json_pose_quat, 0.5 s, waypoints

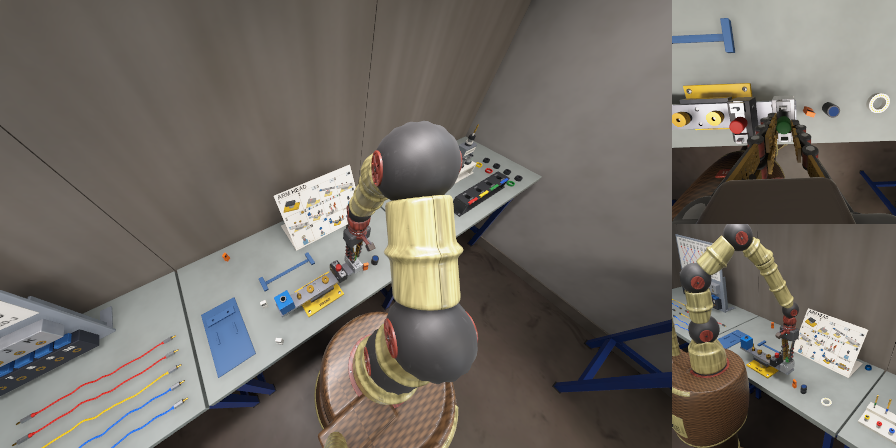R 397 -180 1017, 0 0 -100, 1 -100 0, 22. Base. Camera 39 147 1823, 52 -34 -78, -55 -84 0
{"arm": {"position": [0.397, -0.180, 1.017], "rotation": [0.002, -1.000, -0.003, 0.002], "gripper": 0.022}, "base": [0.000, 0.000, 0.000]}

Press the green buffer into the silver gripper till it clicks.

{"arm": {"position": [0.395, -0.179, 1.003], "rotation": [0.002, -1.000, -0.003, 0.001], "gripper": 0.010}}
